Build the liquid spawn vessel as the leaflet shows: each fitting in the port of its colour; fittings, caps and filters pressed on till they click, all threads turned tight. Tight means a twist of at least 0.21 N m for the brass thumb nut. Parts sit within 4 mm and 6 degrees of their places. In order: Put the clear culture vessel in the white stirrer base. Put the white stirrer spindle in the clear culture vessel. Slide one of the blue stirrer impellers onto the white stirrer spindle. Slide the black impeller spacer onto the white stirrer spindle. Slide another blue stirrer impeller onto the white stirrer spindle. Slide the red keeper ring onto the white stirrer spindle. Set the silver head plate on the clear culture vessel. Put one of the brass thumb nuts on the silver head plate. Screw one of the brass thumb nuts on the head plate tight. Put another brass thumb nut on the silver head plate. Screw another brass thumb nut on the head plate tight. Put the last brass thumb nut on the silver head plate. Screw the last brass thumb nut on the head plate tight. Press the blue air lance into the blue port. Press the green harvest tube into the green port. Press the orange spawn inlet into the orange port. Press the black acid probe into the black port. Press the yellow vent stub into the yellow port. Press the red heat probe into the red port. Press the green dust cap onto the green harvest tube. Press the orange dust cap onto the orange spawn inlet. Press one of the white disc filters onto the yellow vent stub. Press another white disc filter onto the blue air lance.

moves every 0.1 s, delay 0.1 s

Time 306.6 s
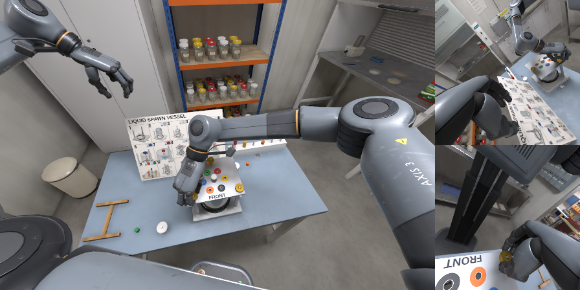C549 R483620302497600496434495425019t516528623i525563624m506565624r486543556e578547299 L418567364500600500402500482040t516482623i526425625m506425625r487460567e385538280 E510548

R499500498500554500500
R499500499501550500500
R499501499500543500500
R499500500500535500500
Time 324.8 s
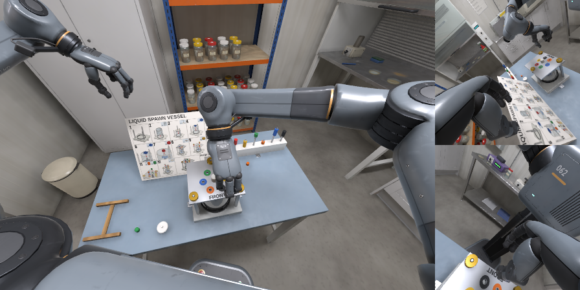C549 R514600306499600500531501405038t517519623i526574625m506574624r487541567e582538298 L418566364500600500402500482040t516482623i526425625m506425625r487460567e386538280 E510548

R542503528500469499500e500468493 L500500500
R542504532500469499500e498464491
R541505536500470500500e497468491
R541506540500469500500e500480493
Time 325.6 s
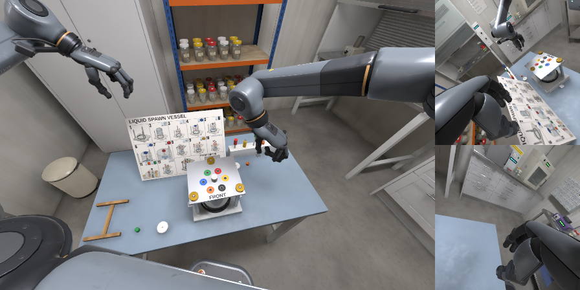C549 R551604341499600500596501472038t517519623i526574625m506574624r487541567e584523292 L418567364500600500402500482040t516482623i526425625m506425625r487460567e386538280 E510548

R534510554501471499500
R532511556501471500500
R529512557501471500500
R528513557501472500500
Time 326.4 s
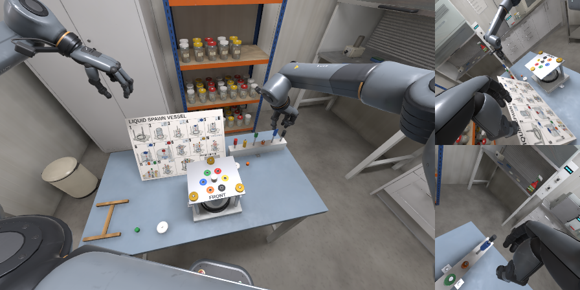C549 R574614387500600499586501551038t517519623i526574625m506574624r487541567e584537296 L418567364500600500402500482040t516482623i526425625m506425625r487460567e386538280 E510548

R507510520502486500500
R504507511501490500500
R502505505501494500500
R501504503501496500500
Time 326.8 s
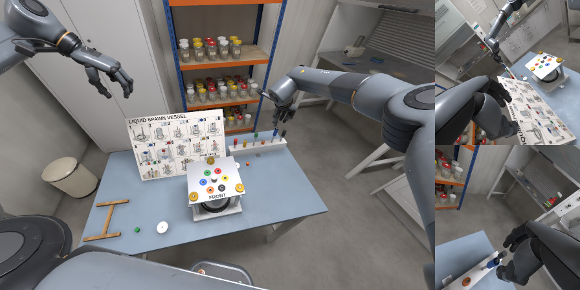C549 R576617393500600499577500563038t517519623i526574625m506574624r487541567e584541297 L418567364500600500402500482040t516482623i526425625m506425625r487460567e386538280 E510548

hold
hold
hold
hold
hold
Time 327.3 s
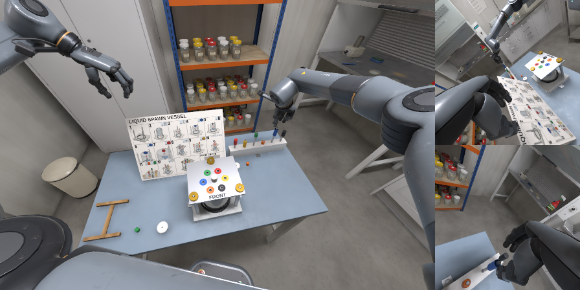C549 R576618394500600500576500565038t517519623i526574625m506574624r487541567e584541297 L418567364500600500402500482040t516482623i526425625m506425625r487460567e386538280 E510548

hold
R499500499
hold
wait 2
R500505500t500504500i500495500m500496500
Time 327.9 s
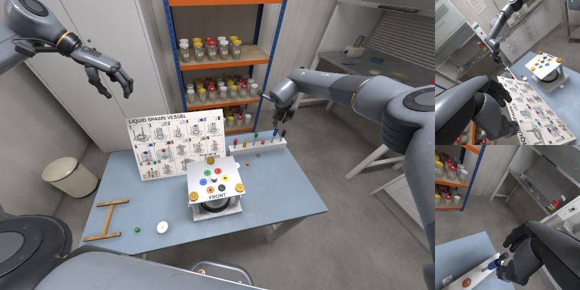C549 R576618393500600500576500565038t517519623i526574625m506574624r487541567e584541297 L418567364500600500402500482040t516482623i526425625m506425625r487460567e386538280 E510548

R500511499
R500517499t500504500i500495500m500496500
R500519499t500504500i500495500m500496500
R500517499i500495500m500496500
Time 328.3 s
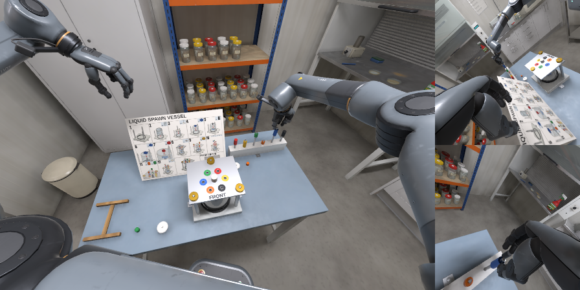C549 R575626393500600500576500565027t517524623i525567625m506569624r487541567e583545298 L418567364500600500402500482040t516482623i526425625m506425625r487460567e386538280 E510548

R500513500t500503500i500495500m500496500
R500508500t500503500i500495500m500496500
Rt500503500i500495500m500496500
Rt500503500i500495500m500496500
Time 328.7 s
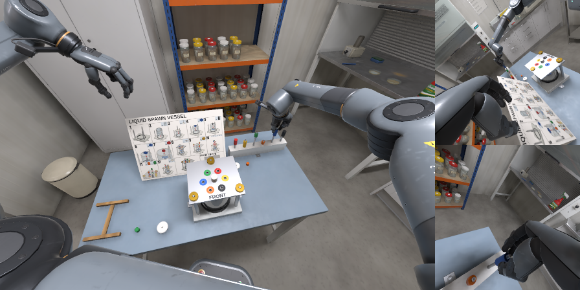C549 R575628393500600500576500565019t517527623i525562625m506564624r487541567e582547298 L418567364500600500402500482040t516482623i526425625m506425625r487460567e386538280 E510548

Rt500504500i500495500m500495500
Ri500495500m500495500
Rt500504500i500495500m500495500
Rt500499500i499494500m500501500
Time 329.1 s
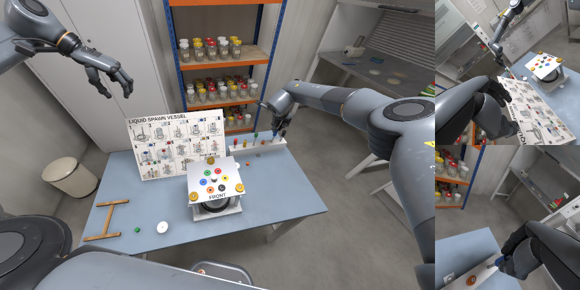C549 R575628393500600500576500565011t517530624i524556625m506559625r487541567e583547298 L418567364500600500402500482040t516482623i526425625m506425625r487460567e386538280 E510548

Rt501512497i500494498m500495498r500500498
Rt503526490i499489494m500489494r500500497
R500498500t503528489i499489494m500488494
R500490500t503524491i499490495m500489495r500500497
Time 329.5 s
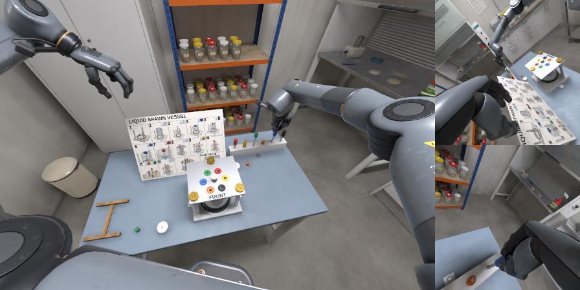C549 R576628393500600500576500565007t517533623i524554624m506559624r487541565e583547298 L418567364500600500402500482040t516482623i526425625m506425625r487460567e386538280 E510548

R500480500i499488495m500487494r500500497
R500470499t503524491r500500497
R500463499t503525490i499487495r500500497
R497460497500498500500t503526490r500500497
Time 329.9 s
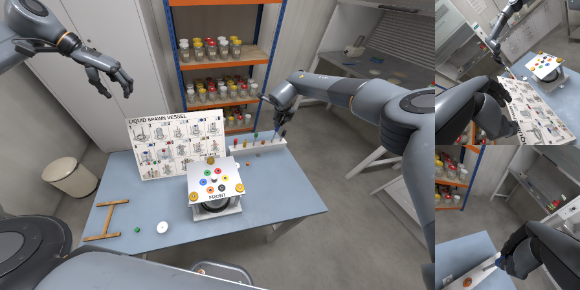C549 R576616393500600500576500565007t517533623i524554624m506559624r487541561e585540297 L418567364500600500402500482040t516482623i526425625m506425625r487460567e386538280 E510548

R492461493500497500500m500486493
R482461484499496500500t503527489i499486494r500501497
R472461475499494500500m500485493
R466462470500493500500t503529487i499485493m500484492
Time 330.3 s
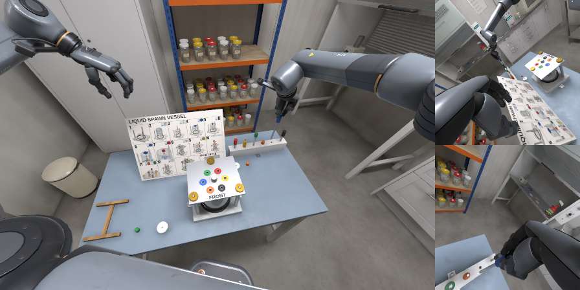C549 R566597385500600501570499571007t517533623i524554624m506559624r487542557e589528292 L418567364500600500402500482040t516482623i526425625m506425625r487460567e386538280 E510548

R463464468500494500500t504532485i499484492m500483491r500501499
R462466466499494501500i499483492m500482491
R462468466499494501500i499484493
R461469466499494500500i499485493
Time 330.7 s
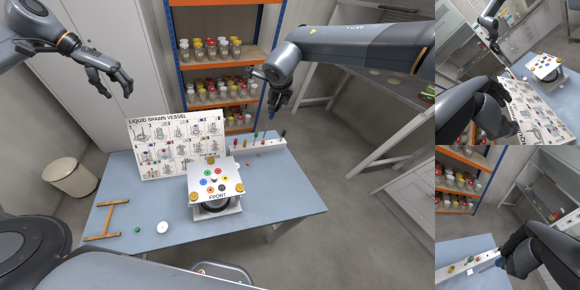C549 R552584372500600501564499577006t517534623i524553624m506559625r486543556e592517285 L418567364500600500402500482040t516482623i526425625m506425625r487460567e386538280 E510548

R460470465499494500500e493478490
R459472465499494500500
R459474464499494500500
R459475464499494500500
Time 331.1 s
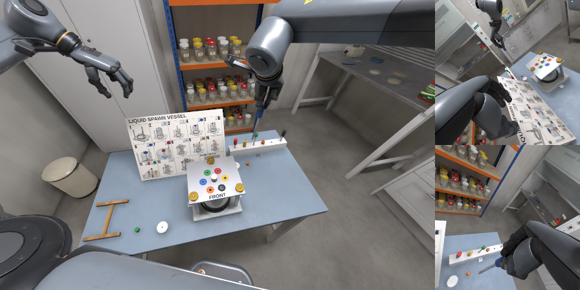C549 R532570354500600501556499583006t517534623i524553624m506559625r486543556e589507281 L418566364500600500402500482040t516482623i526425625m506425625r487460567e386538280 E510548

R458477464499494500500
R457479463499494500500
R457481462499494500500
R456486462500493500500e479485497
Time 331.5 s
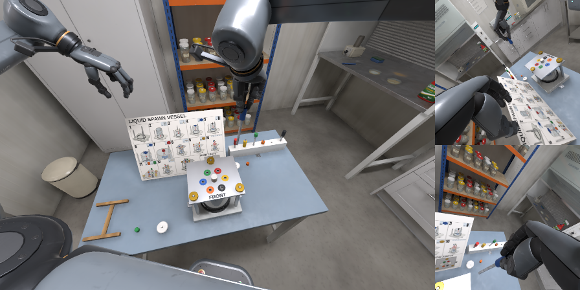C549 R515562340500600500549500587006t517534623i524553624m506559625r486543556e582501279 L418566364500600500402500482040t516482623i526425625m506425625r487460567e386538280 E510548

R455491461500493500500e476486498
R456499461499493500500e475490501
R457508463499493500500
R465523470500493500500
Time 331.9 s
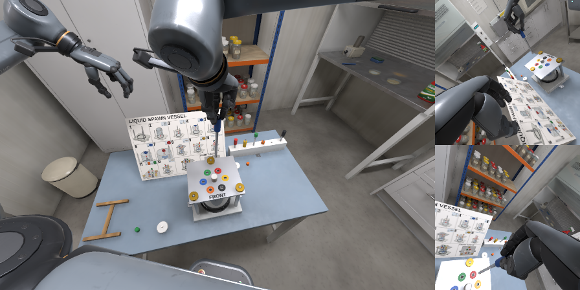C549 R496561323501600500539500592006t517534623i524553624m506559625r486543556e571496280 L418566364500600500402500482040t516482623i526425625m506425625r487460567e386538280 E510548

R475535478500494501500m500481489
R487535487499496501500
R495529494
R499521499500499501500
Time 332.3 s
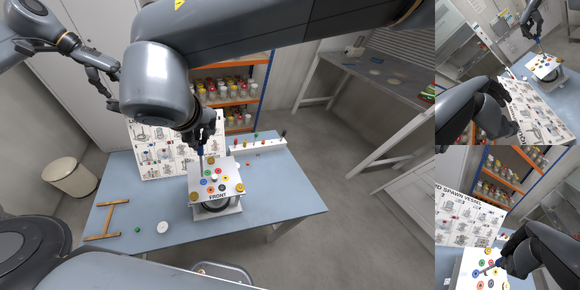C549 R488576317500600500533500594005t517534623i524553624m506559624r486543556e564499284 L418566364500600500402500482040t516482623i526425625m506425625r487460567e386538280 E510548

R500514500
R500509499
R500506499
hold
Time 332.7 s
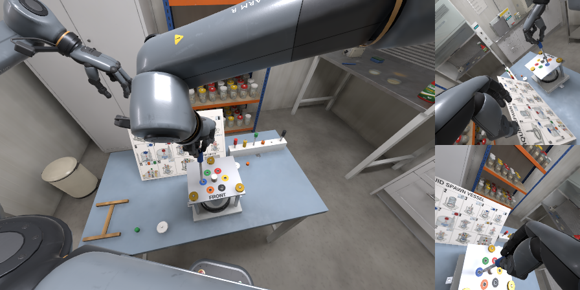C549 R488580317500600500533500594005t517534623i524553624m506559624r486543556e563501285 L418566364500600500402500482040t516482623i526425625m506425625r487460567e386538280 E510548

hold
hold
hold
R500501500501500499500
R499502500501500498500
